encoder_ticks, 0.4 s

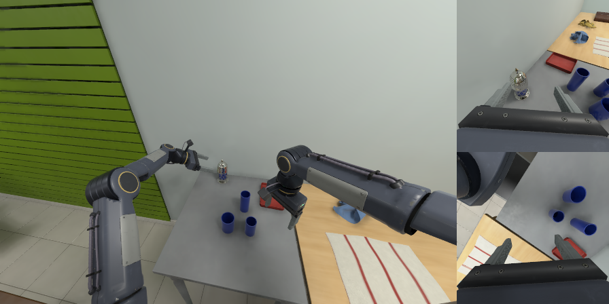R joints -23 11 2 101 -19 77 83, 384 -139 262, 0 0 -100, 79 61 0, 90. L joints 12 51 6 54 37 61 82, 702 166 206, 38 -76 -53, -91 -40 -8, 90. Torso joints 485. Camera 62 7 718, 83 6 -56, 8 -100 0
1789,2172,2068,3202,1831,2925,2988,90,2189,2631,2114,2663,2470,2737,2982,90,485

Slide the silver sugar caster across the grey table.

1795,2185,2041,3232,1825,2872,3119,90,2317,2727,2318,2812,2734,2424,2718,90,485
